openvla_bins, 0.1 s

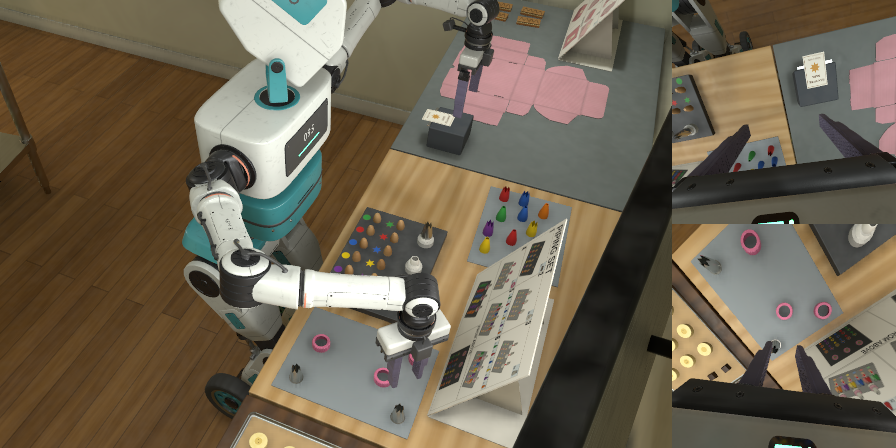R 138 302 1265, -3 70 71, 92 -26 29, 44. L 356 -340 1735, -2 70 71, 44 -63 64, 128. Base. Camera 1223, 2 -70 -71

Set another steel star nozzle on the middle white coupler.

126 139 130 128 129 128 87 128 128 128 128 128 128 255 128 128 128
